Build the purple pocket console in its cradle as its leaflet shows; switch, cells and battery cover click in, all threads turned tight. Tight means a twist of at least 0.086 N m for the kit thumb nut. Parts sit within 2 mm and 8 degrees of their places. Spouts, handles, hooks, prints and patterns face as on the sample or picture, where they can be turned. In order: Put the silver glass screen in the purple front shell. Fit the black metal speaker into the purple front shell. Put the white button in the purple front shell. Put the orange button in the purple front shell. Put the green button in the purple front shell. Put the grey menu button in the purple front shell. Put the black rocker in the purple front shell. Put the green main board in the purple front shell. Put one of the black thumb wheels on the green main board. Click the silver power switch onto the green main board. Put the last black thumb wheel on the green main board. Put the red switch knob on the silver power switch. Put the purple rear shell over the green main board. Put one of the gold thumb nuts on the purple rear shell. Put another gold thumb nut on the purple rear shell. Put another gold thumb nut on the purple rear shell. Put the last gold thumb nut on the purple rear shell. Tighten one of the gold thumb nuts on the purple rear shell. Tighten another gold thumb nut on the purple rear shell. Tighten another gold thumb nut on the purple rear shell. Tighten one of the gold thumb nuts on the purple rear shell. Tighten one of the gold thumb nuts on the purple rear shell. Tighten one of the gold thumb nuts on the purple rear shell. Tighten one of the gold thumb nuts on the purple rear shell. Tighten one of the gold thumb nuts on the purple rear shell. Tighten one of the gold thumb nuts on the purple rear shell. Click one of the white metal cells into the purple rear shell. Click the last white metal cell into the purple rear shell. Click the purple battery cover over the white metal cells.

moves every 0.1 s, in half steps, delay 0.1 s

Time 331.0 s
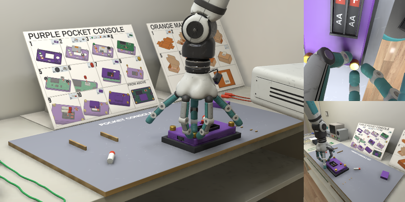C514 R528590534500600500507500400022t500481647i613464629m511515647r489516647l388464629e574438516

R502500499500398500500
R503498501500398500500
R503498501500406500500
R503498501500444500500
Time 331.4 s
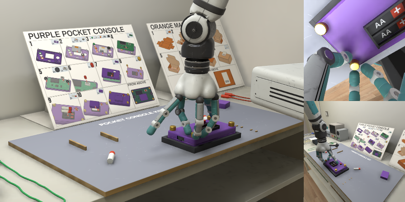C514 R528590534500600500574500433022t500481647i613464629m511515647r489516647l388464629e574438516

hold
R502498499
R502498499501500502500
hold
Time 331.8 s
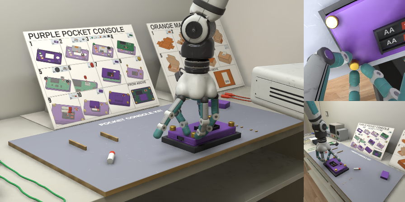C514 R528590534500600500584500445022t500481647i613464629m511515647r489516647l388464629e574438516

hold
R504498500498502501500t500503500m498497500r501498500
R504498500498506501500t500506500m496495500r503496500
R503498501500510500500
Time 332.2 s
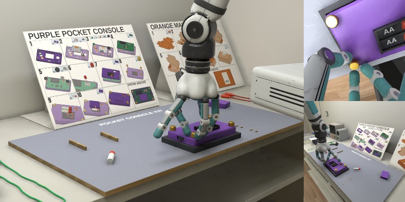C514 R528590534500600500583500445020t500483647i613464629m511514647r489515647l388464629e574438516

R502498499500522500500t500506499m496495499r503496500
R502500499500554500500t500501499r503495500
R502500499500584500500t500504498i499500501m498497498r501498499l500500501
R502498499500598500500t500505497i496501504m497497497r501497497l502500502
